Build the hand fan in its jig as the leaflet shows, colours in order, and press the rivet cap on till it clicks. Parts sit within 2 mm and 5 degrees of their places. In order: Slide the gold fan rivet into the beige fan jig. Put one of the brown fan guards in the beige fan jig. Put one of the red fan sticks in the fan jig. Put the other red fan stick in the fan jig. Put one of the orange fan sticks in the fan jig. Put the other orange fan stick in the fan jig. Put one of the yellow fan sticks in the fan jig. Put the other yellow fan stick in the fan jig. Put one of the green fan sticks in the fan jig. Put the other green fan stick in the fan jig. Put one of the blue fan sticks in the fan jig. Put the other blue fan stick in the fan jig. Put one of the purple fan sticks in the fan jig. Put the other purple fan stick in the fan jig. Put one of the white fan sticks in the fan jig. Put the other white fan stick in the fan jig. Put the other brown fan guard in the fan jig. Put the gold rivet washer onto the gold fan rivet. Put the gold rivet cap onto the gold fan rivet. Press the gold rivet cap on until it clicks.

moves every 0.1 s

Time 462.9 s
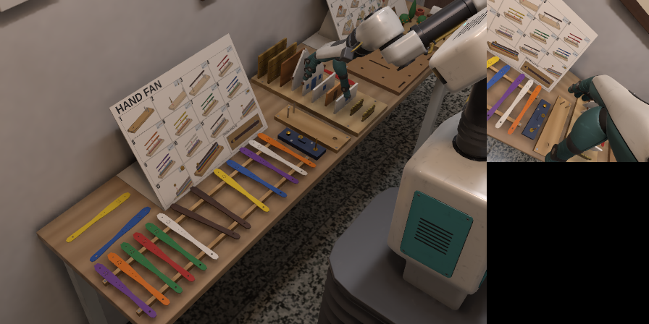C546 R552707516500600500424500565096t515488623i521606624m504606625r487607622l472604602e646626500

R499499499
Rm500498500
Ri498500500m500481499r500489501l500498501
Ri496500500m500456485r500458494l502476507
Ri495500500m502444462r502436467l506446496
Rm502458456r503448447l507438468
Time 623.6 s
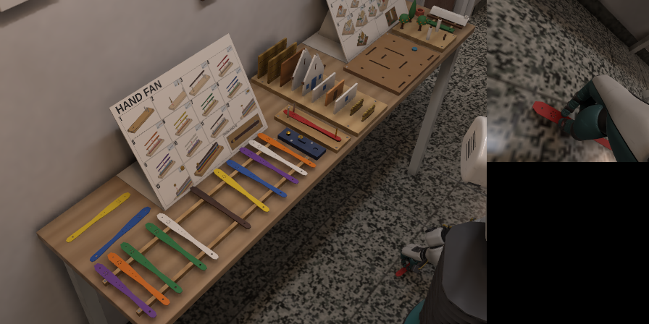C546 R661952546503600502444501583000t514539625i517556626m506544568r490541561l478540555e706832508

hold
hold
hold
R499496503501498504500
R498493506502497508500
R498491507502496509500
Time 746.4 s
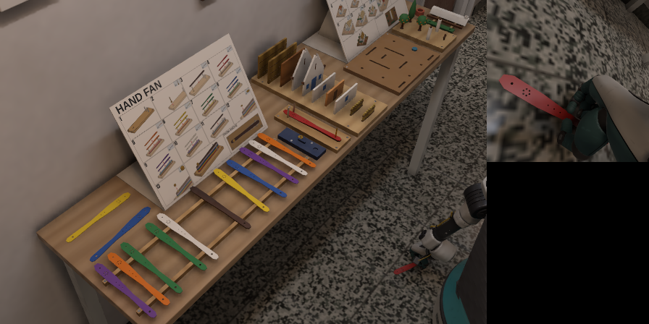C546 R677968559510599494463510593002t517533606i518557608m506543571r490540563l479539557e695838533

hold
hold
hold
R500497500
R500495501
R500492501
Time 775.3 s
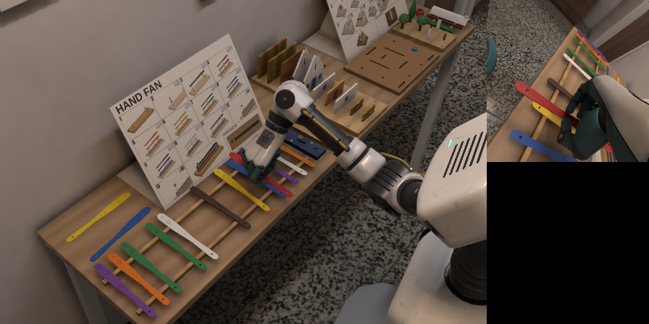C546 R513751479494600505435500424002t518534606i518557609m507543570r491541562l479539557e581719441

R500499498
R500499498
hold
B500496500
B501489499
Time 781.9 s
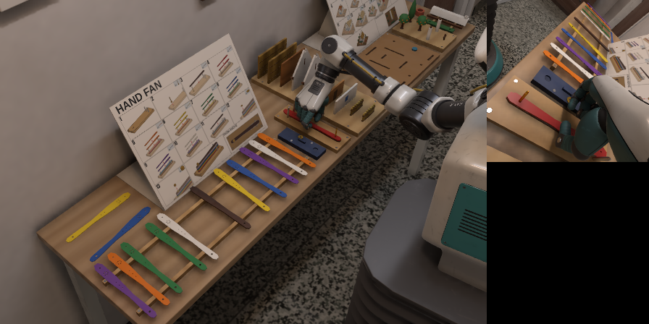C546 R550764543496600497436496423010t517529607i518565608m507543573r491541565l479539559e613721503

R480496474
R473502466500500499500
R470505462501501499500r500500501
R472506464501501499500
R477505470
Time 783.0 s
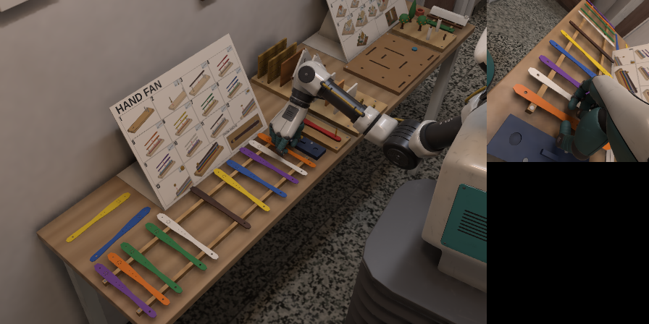C546 R533769521499600499435499424009t518530607i518565608m507543574r491540566l478539559e601731487

R500503499
R500507500500501500500
R500505499
hold
hold
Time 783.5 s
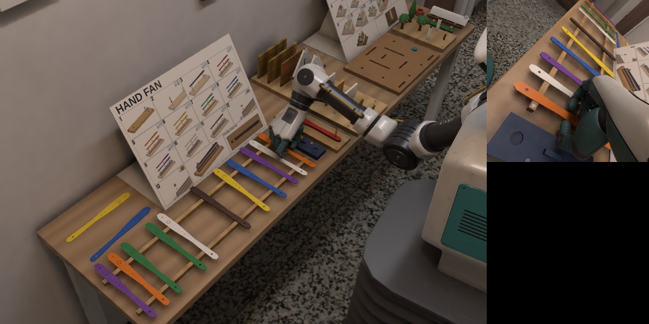C546 R532771521499600499434499425009t518530607i518565608m507543574r491540566l478539559e601731486

hold
Rt500505500i500495500
hold
Ri500495500
Ri501495500
Ri501495500
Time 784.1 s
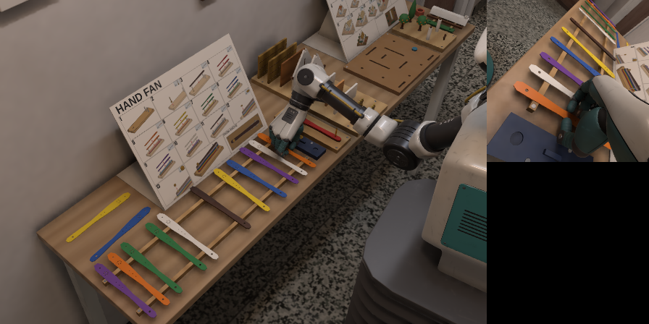C546 R532771521499600499434499425002t518534607i518559608m507543574r491540566l478539559e601731486

Rt500497500i500499500
Rt500499499i500499499m500500499r499500499l500500499
Rm500500498r499500498l501500498
Rt500502499i500498499m500500497r500500497
Rl500500498
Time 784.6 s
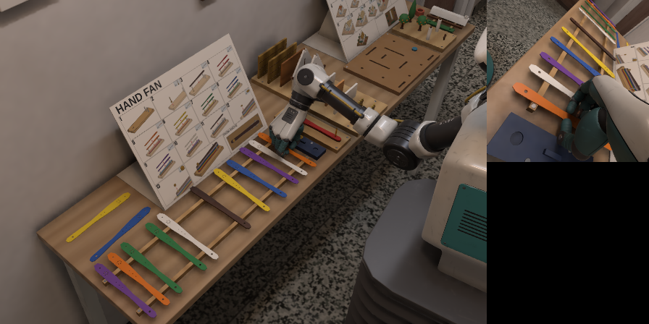C546 R532771521499600499434499425003t518533606i519557608m507543572r490540565l479539558e601731486

Rr500500498
Rm500500499
R500496499
R501492499
R503486500
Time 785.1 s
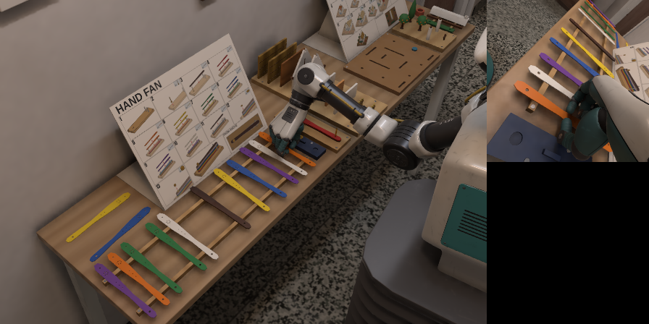C546 R532770521499600499434499425002t518534606i518558608m507543570r490540563l478539557e602731487

R505481502501500501500
R510476509
R516472518502500502500
R522471527502500502500
R527472533502501502500
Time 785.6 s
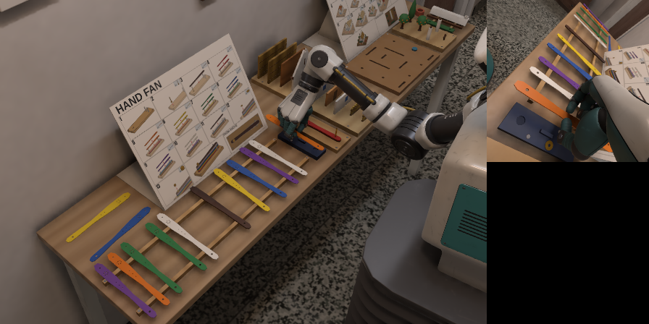C546 R537759527497600501434499425002t518534606i518558608m507543570r490540563l478539557e608727494

R528478535501501502500
R526488532501500502500
R522496525501500502500
R516499517502500502500
R510499509
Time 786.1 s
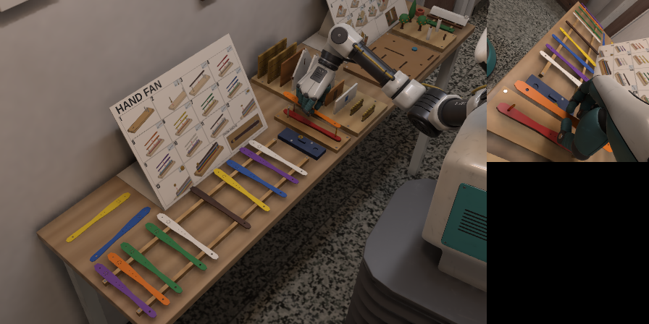C546 R551753544493600504434498425002t518534606i518558608m507543570r490540563l478539557e619720504

R504499503
hold
hold
R500498498
hold
R500499498
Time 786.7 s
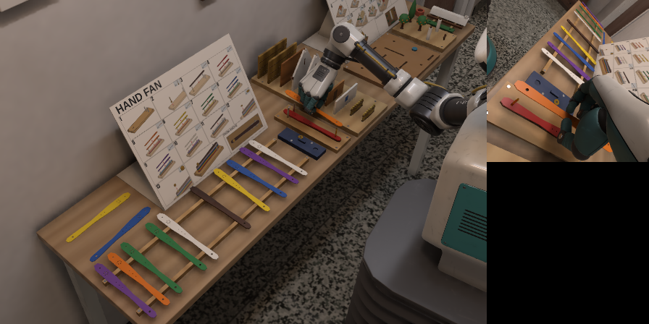C546 R552753545493600504434498425002t518534606i518558608m507543570r490540563l478539557e620719505

R501505499500499502500
R502510500500497503500
R503511501500497502500
R502508500
R501506499501499501500
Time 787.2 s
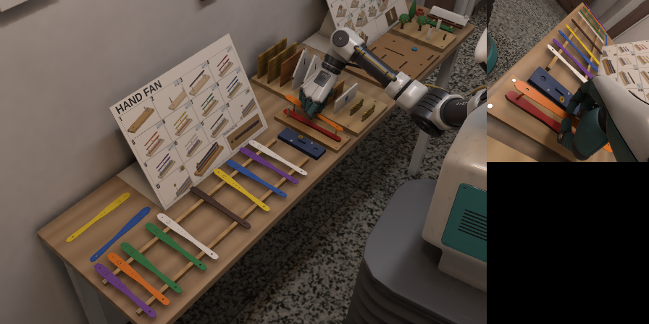C546 R553758546490599504436496423002t518534606i518558608m507543570r490540563l478539557e620720504

R501504499
R501502499
R500500499
R499500499
hold
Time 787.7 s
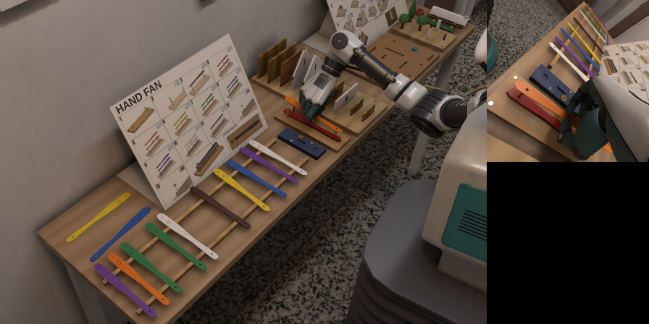C546 R552760546489599504437496422002t518534606i518558608m507543570r490540563l478539557e620721504

R499501499499500499500
R500502499498500498500
hold
hold
hold
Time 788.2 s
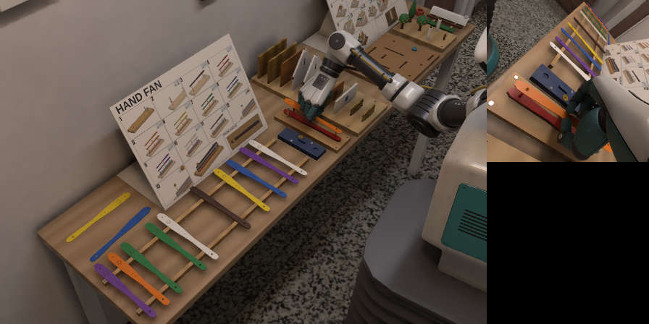C546 R552761546491600502437496423002t518534606i518558608m507543570r490540563l478539557e618720504

R501504498499500498500
R500511499497500496500
R499514499497500496500
R500512499498500497500
R501508498
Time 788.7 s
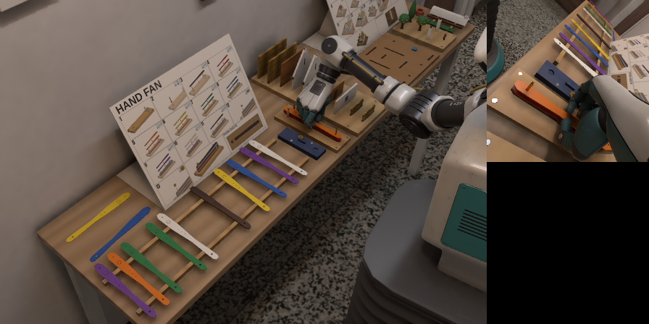C546 R552767546496600498437496423002t518534606i518558608m507543570r490540563l478539557e613720503

R501504499
hold
hold
hold
Ri500499499
R500497498t501500500i500499500
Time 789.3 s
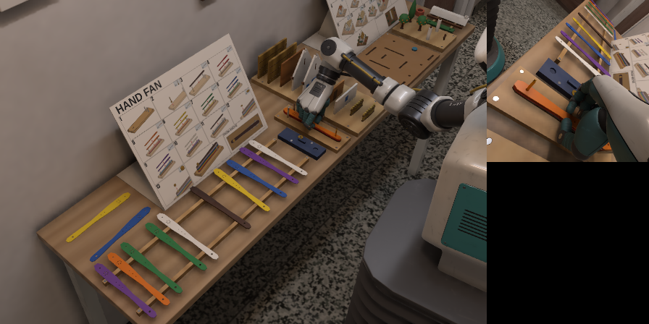C546 R552768546496600498437496423002t518534606i518558608m507543570r490540563l478539557e612720503

Rt500497500i500502500
R501496499t500495500i500505500
R501495499t499495501i499505500
R500493499t500498500i499505500m500500502r500500502l500500501
R500491498m500500503l500500502
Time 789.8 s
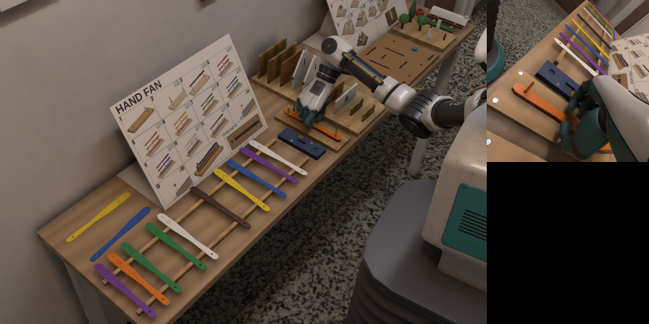C546 R552766546496600498437496423010t518529607i518563608m507543571r490540563l478539557e613720503

R500489499r500500502
R501486499t500501500m499500502r500500502
R501484499l501500501
R501488498
R500495498
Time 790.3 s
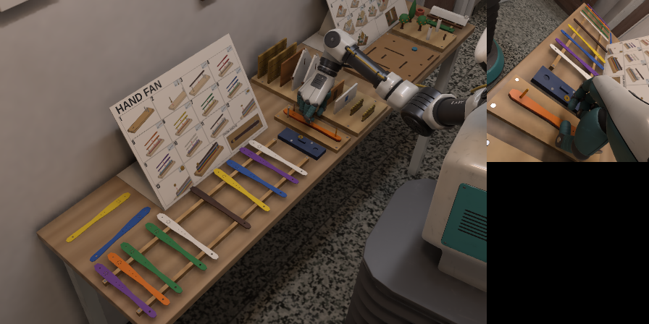C546 R553761546496600499437496423009t518530606i517564608m506543574r490540566l479539559e614719504

hold
hold
hold
B500501505
B501502514
B502503524
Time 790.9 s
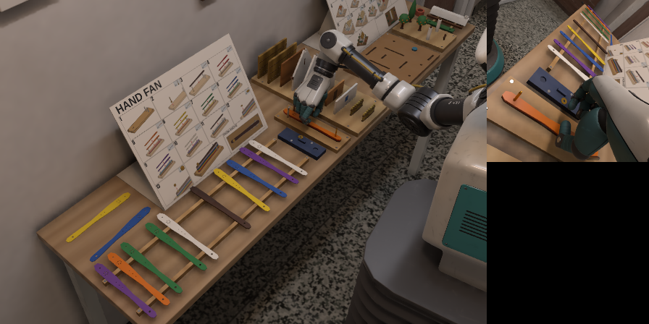C546 R548761544496600498439496421009t518530606i517564608m506543574r490540566l479539559e612719504

B504504534
B504505543
B505506552
B505507559
B506509566
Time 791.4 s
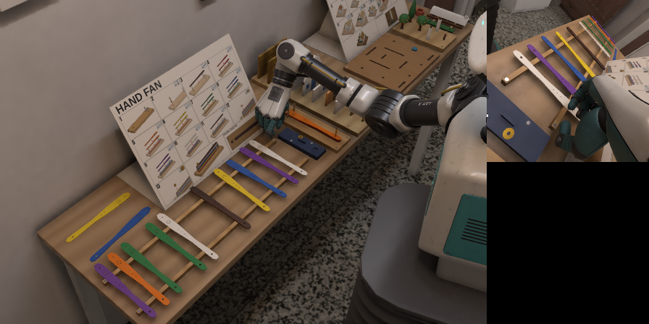C546 R519761530496600498454496411009t518530606i517564608m506543574r490540566l479539559e591719502

B506509572
B507510575
B507510578
B507511582
B507510582
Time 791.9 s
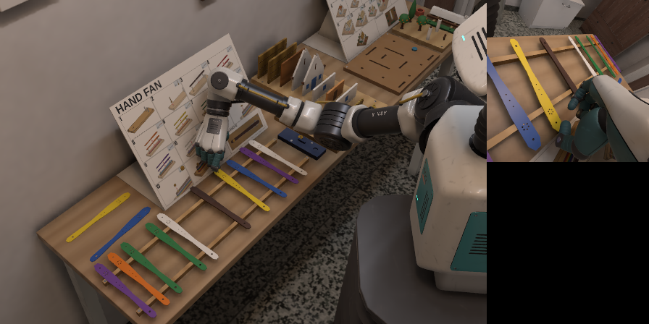C546 R481761496497600497481496402009t518530606i517564608m506543574r490540566l479539559e558719491

B507510582
B507510581
B507510577
B507509572
B506509568
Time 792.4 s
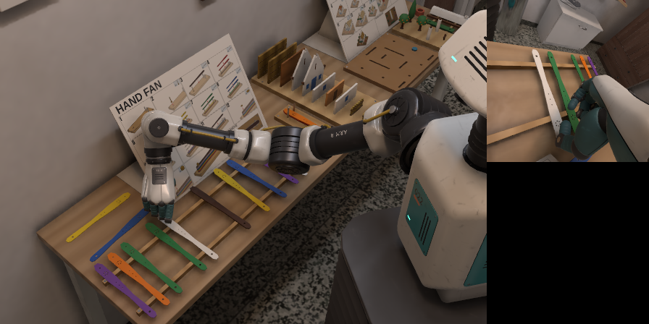C546 R455761458498600496507496400009t518530606i517564608m506543574r490540566l479539559e529719470

B505508562
B505507554
B504505545
B503504536
B502503526
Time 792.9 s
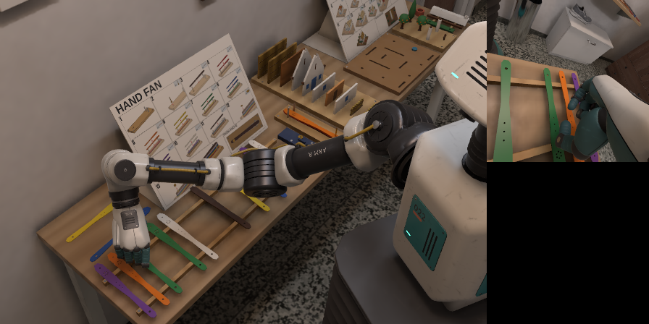C546 R443761425499600496527496404009t518530606i517564608m506543574r490540566l479539559e513719453

B502502517
hold
hold
hold
hold
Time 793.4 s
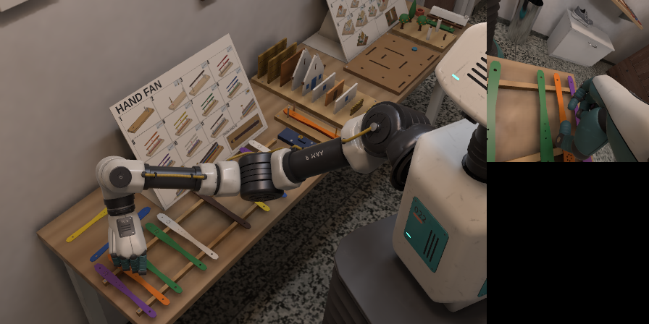C546 R442761422499600496529496404009t518530606i517564608m506543574r490540566l479539559e511719450

hold
hold
R501501498501514500500
R501503496501528500500
R502506495501534500500
R502509492501535499500
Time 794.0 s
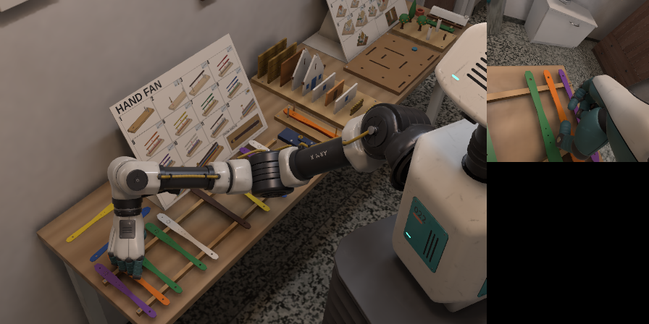C546 R442763421498600498497498400009t518530606i517564608m506543574r490540566l479539559e519723456

R501510491501535499500
R500510490501535499500
R500507492501534500500
R501505494500533500500
R501502497500521500500
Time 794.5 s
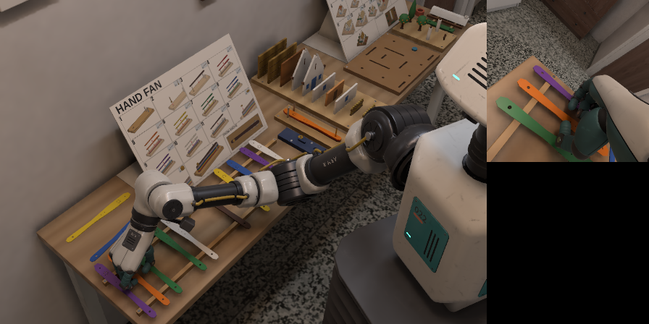C546 R442768417499600500440499420009t518530606i517564608m506543574r490540566l479539559e531732456

hold
R501498500
hold
R501499500
R501504499
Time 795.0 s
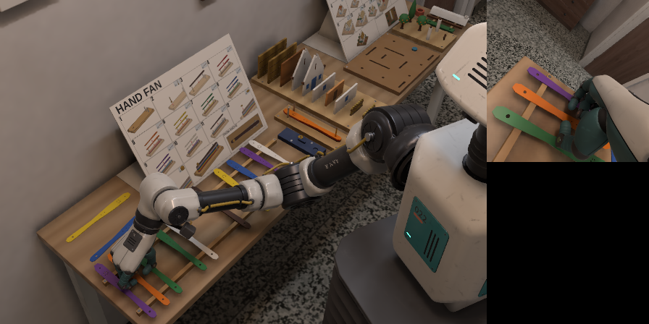C546 R442769417500600500435500424009t518530606i517564608m506543574r490540566l479539559e532733456

R502507499
R502505500
R501501500501500500500
hold
hold
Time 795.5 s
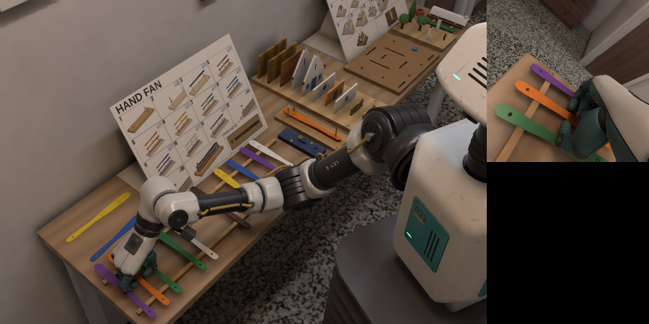C546 R442771417500600500435500424009t518530606i518564608m506543574r490540566l479539559e533734455

hold
hold
hold
R500499500
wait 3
Rt500505500i501495500
hold
Ri501495500
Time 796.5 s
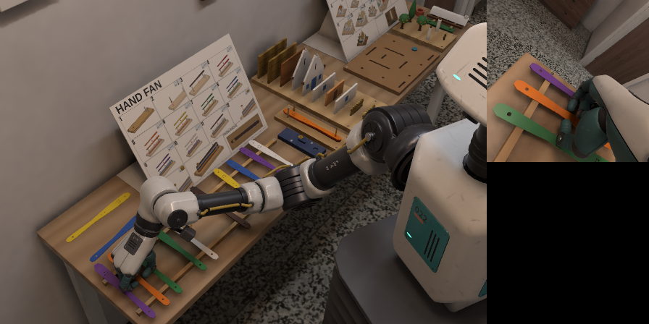C546 R442771417500600501435500424004t518533607i518561608m506543574r490540566l479539559e533734455

Ri501495500
Ri500495500
Rt500497499i500499499
Rt500499499m500500499r500500499l500500499
Rt500502499i500498499m500500498r500500498l500500498
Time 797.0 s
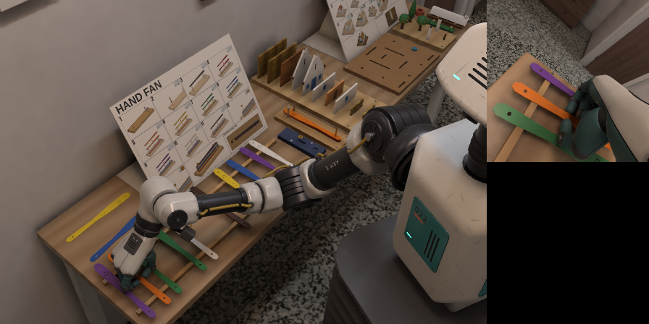C546 R442771417500600501435500424003t518533606i519558607m506543573r490540565l479539559e533734454

Rr500500497
Rm500500498l500500498
Rm500501498r500501498
hold
R501497499
R501493499
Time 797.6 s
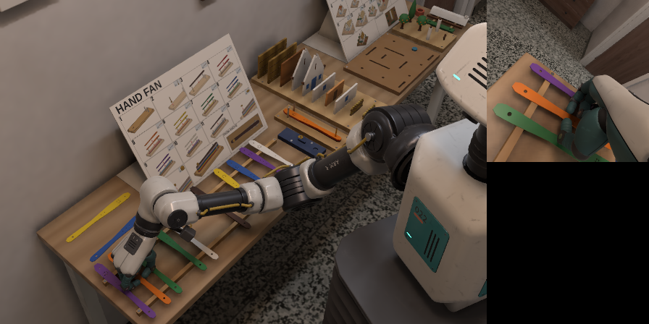C546 R442771417500600501435500424002t518534606i518557608m506544570r490541562l478539556e533734454

R501488499
R501482500
R502481501500496500500
R502482503500487501500
R503481506500480502500
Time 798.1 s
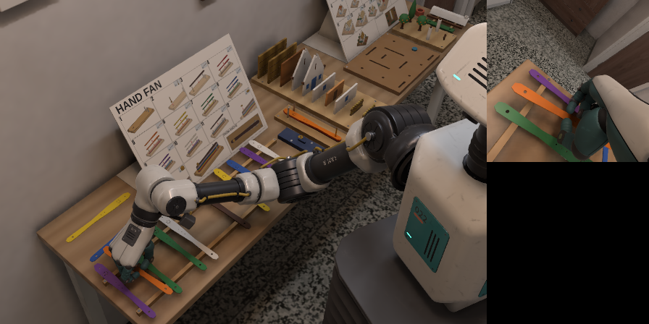C546 R442763418499600501444500417002t518534606i518557608m506544570r490541562l478539556e530731458

R504476509500478502500
R505470513501478502500
R506463516501478502500
R507458518500477502500
R507456519499477502500
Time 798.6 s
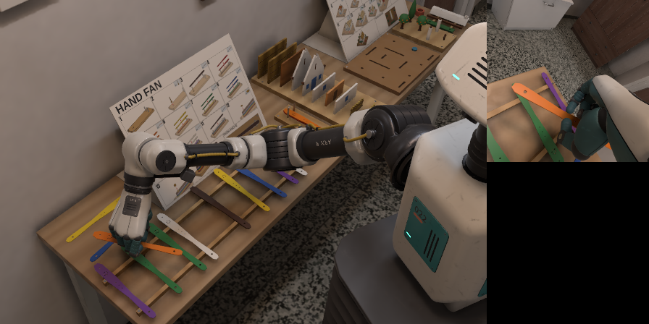C546 R444746426494600500482499402002t518534606i518557608m506544570r490541562l478539556e523718470

R507457519499478501500
R507458518500478501500
R507461516500478502500
R505469513499478502500
R504480508499483501500
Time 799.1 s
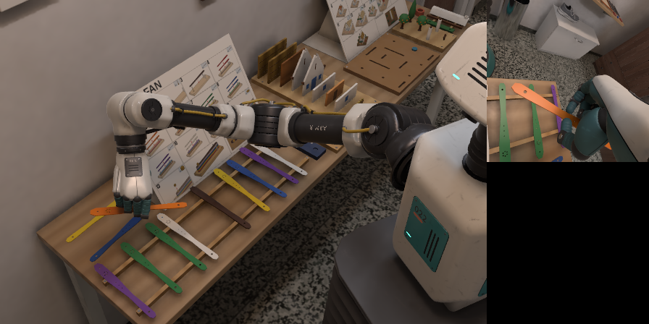C546 R447727434491600496521498402002t518534606i518557608m506544570r490541562l478539556e516705476

R502491503
R502497500500498500500
hold
hold
R501498500
hold
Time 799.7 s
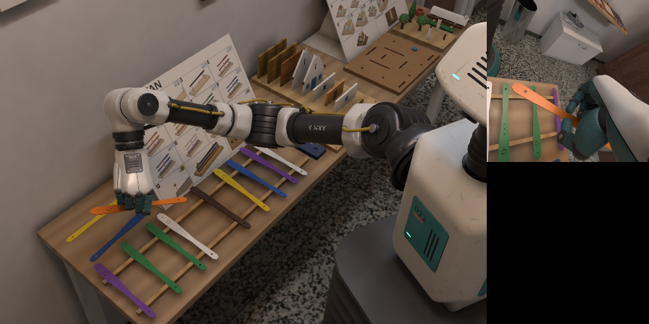C546 R447726435491600496525498403002t518534606i518557608m506544570r490541562l478539556e515704475

B500500495
B500499486
B500498476
B501497467
B501496457
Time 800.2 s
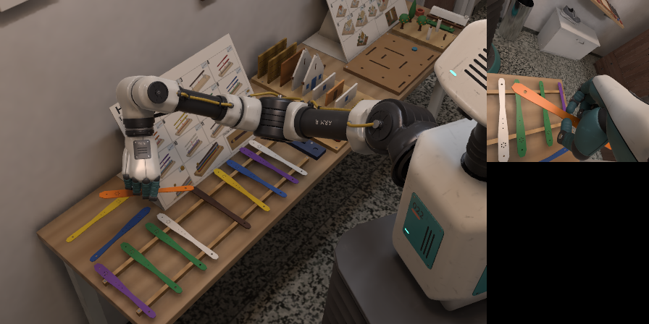C546 R451726447491600496518498402002t518534606i518557608m506544570r490541562l478539556e520704480

B500495448
B500495441
B501495434
B501494429
B500493425
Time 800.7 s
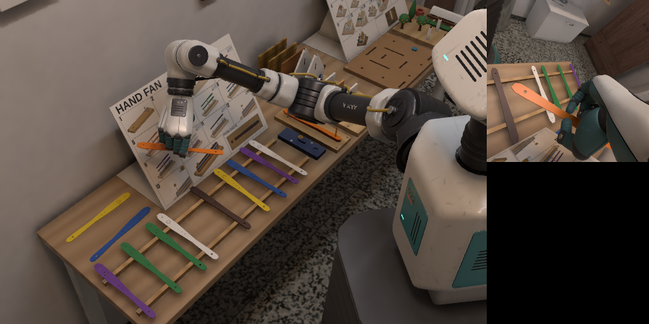C546 R468726481490600499494498400002t518534606i518557608m506544570r490541562l478539556e542704496

B500493420
B500493418
Rt500501499i501498498 B501493417
B501493418
B501493420
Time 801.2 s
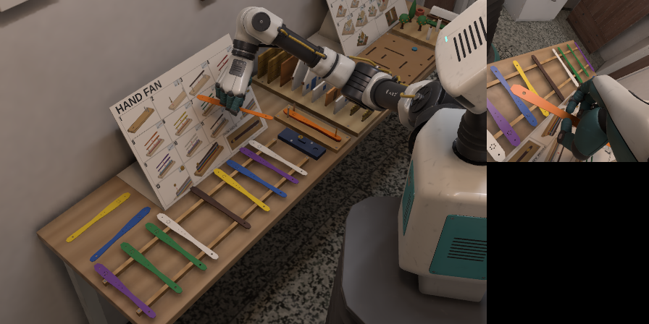C546 R500726518490600501464498407002t518534606i519557607m506544570r490541562l478539556e575704510

B500493421
B500494426
B500494432
B501495439
B501495446
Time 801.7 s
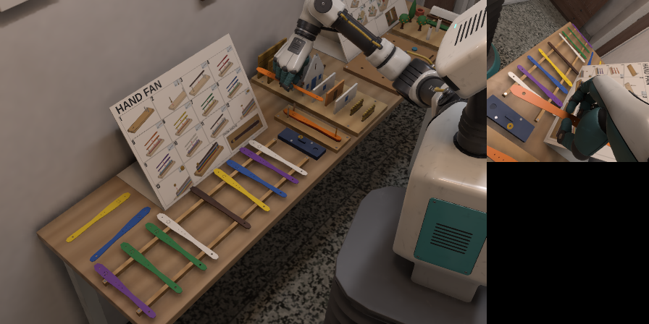C546 R536726540491600504442498419002t518534606i519557607m506544570r490541562l478539556e607704513

B500496454
B500497463
B500498473
B500499483
B500499492
